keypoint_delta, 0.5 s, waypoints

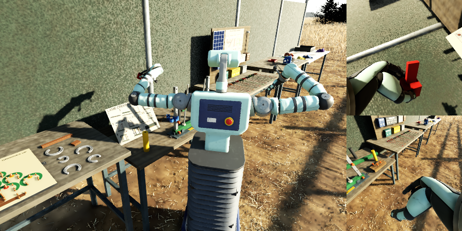R 664 456 1430, -61 78 12, 55 32 77, 30, tips 13 10 105, 13 69 106, 5 36 62. L -259 397 1659, -88 43 19, -13 17 -98, 30, tips 12 -16 105, 20 -59 105, 5 -59 105. Base. Camera 883, -1 41 91, 100 2 0

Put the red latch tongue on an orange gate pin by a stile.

R501501500498498497503500504t500500500i500500500m500500500 L502499500501498515497503486t500484497i499508498m500507497 B565409539
